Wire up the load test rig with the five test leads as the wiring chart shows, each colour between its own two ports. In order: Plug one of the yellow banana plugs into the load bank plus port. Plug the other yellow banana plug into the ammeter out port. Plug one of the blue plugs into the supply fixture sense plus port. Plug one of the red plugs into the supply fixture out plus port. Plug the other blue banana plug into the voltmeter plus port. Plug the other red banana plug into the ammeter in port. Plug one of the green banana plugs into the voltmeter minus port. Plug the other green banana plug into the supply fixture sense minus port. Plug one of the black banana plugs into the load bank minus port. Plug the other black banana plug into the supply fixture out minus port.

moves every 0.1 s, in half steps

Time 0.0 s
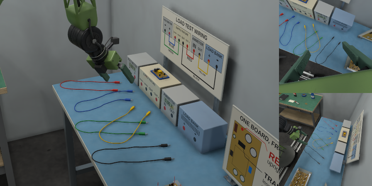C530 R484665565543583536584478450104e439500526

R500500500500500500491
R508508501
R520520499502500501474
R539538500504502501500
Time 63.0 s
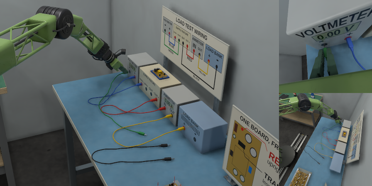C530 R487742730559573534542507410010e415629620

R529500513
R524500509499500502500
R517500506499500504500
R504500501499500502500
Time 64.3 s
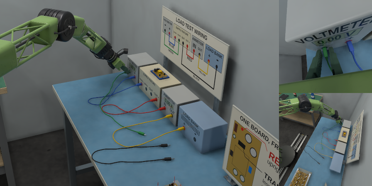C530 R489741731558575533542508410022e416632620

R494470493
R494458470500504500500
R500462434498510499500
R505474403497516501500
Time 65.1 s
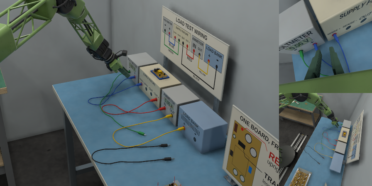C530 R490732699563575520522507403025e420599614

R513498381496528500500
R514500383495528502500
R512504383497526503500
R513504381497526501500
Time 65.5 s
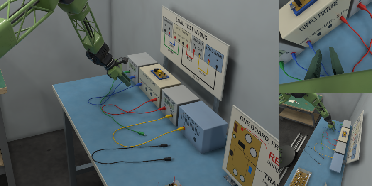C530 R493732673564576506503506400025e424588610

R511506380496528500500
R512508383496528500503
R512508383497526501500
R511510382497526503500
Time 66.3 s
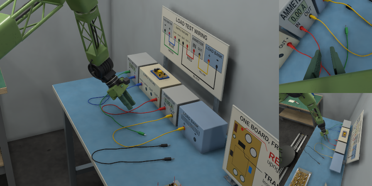C530 R497735622560577479465502406028e437579599

R509512386497526501500
R507512404497522501500
R505510429497518501500
R502506460
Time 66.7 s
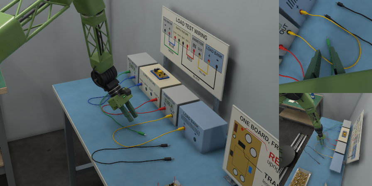C530 R499737601556577469450501413028e445578594

R502502484498504499500
hold
hold
hold
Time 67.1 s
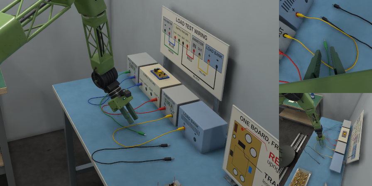C530 R499738599555577467449501414028e446578593

hold
R508512495
R519526490499500502494
R527536485
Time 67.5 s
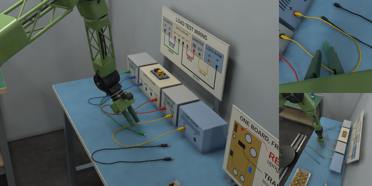C530 R502742598555577467448500414022e448581593

R528538483
R523534485
R519528490
R513522494
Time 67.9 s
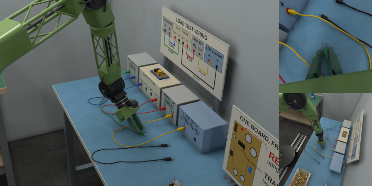C530 R507748595555577467449500414022e454588591

R509518493
R506512496
hold
hold
R500500500500500500478
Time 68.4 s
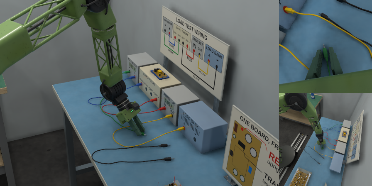C530 R508751594555577467449500414022e455590591

hold
hold
hold
hold
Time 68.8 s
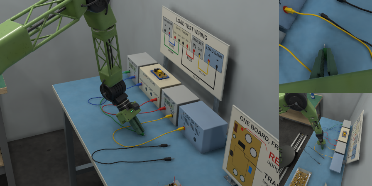C530 R508751594555577467449500414010e455590591

hold
R497480501
R496458505
R494440521500498500500
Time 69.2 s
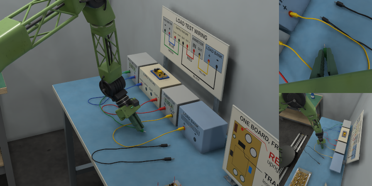C530 R507744595555577467449500414010e454586591

R495434541500494500500
R495448564500482500500
R495468581500472500500
R496484588500466500500
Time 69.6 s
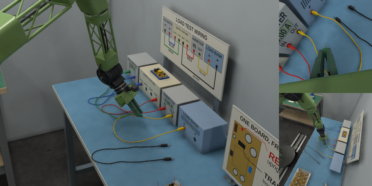C530 R506735610559577476463500407010e447578592

R496486590500464500500
R495488592500464500500
R495492592500464500500
R495496592503464499500
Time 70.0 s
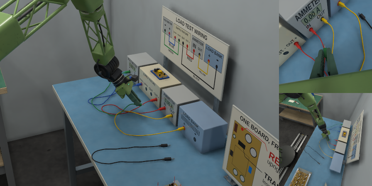C530 R505732631563577492489499401010e441577596

R495498592503464499500
R492502593502464501500
R490506593500464500500
R490508593500464500500
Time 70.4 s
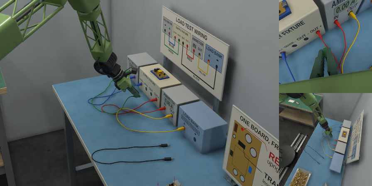C530 R503733651563577509516499401010e437580600

R493510591502466501500
R494510590502466501500
R493512585502468501500
R496522573502476501500
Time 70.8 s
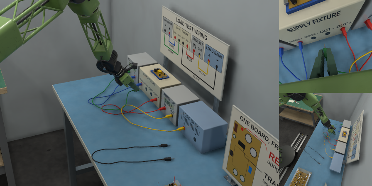C530 R502735668559577523537499407010e436586603

R501528558502488501500
R507532543
R509530527500498500500
R506518513
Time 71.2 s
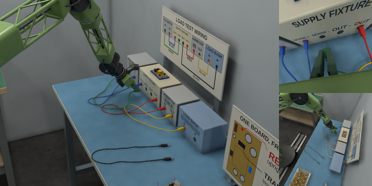C530 R503742678558577526543499410010e435596606

hold
hold
hold
hold
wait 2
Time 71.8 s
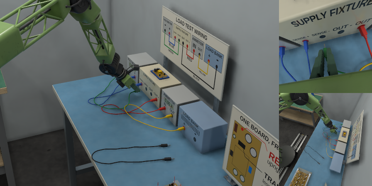C530 R503742678558577527543500410010e436597606

R511500504503500499500
R520500510503500497500
R522500510
R520500510
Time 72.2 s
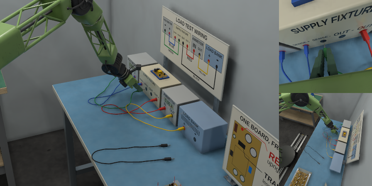C530 R507742680559576528543500409010e437599606

R520500510501500498500
R520502510
R524500511501500496500
R529500513
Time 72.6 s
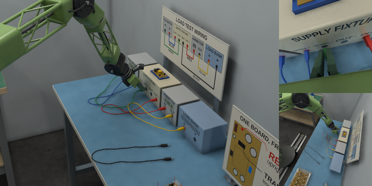C530 R511742682559576528543500410010e439601605

R522500509499502502500
R516500508498500506500
R506498502501500503500
R498500499503500497500
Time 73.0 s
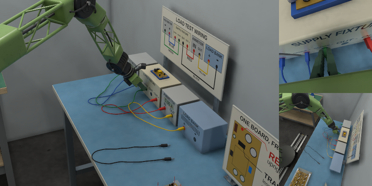C530 R512742682557578527542501409010e440601605

hold
R499500497
hold
hold
R499500497500502500512
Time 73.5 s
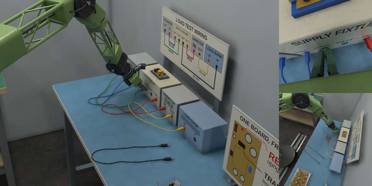C530 R512742682558577528543501410010e439601605

hold
hold
hold
R498492499
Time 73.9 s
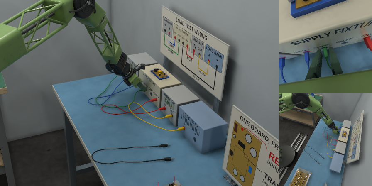C530 R511742682558577527542501409022e439601605

R495478496
R489466483
R485460460498504499503
R485464443498508499506
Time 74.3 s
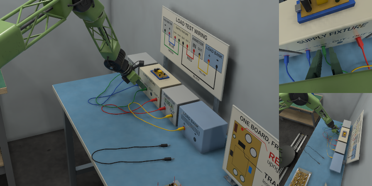C530 R509735678559577526541500409022e438593603

R486480430497510501500
R491494434497510501500
R495498451498508499500
R496498471
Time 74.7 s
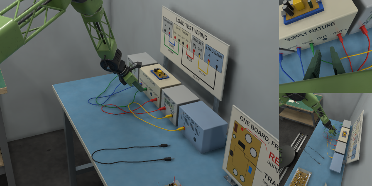C530 R507732665560577522535499406028e439584600

hold
R500502496499502502503
R501502498499502502503
R500500500500500500503
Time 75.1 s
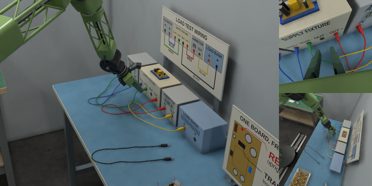C530 R507732663560577521534499406028e439584600

R500500500500500500503
R500500500500500500500
hold
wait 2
B498497500
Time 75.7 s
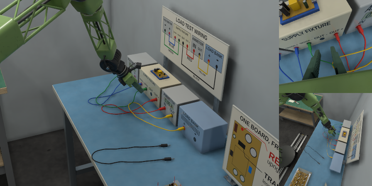C530 R507732663560577521534499406031e439584600

B493490500
B485480500
B478470500
B473461500
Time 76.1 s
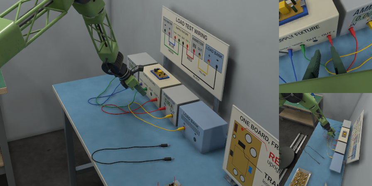C530 R510733656560577521534499406031e443584591

B469455500
B465451500
B464449500
B465450500
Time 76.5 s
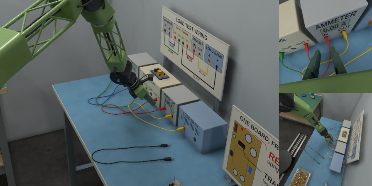C530 R522732631560577521534499406031e454584568

B467454500
R497500501 B472459500
B477467500
B482476500
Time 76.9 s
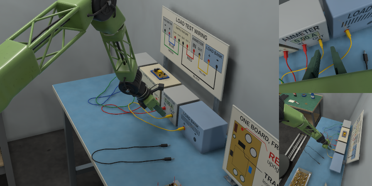C530 R531732612560577521534499406031e463584547

B490485500
hold
hold
hold
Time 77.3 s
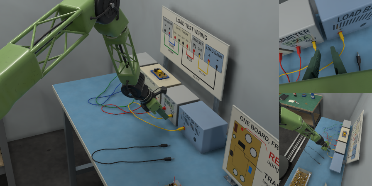C530 R533733606560577521534499406031e465584543

hold
hold
hold
R496500481500502500500
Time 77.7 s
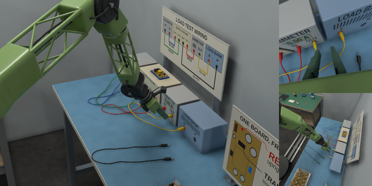C530 R533732606560577521534499406031e465584543

R495500457500506500500
R491498433498510499500
R488500412497512501500
R485502400497514501500
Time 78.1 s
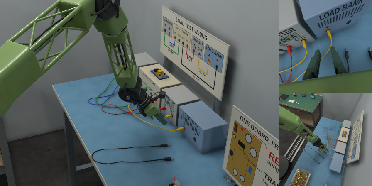C530 R532733595561577517529499404031e467579540

R484504396496516500500
R484510396496516500500
R486512396496516500500
R485514398496514500500
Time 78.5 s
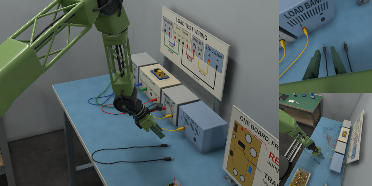C530 R528734569562578508516497401031e470574537

R486514407497514501500
R489512427498512499500
R493510452498508499500
R496506477
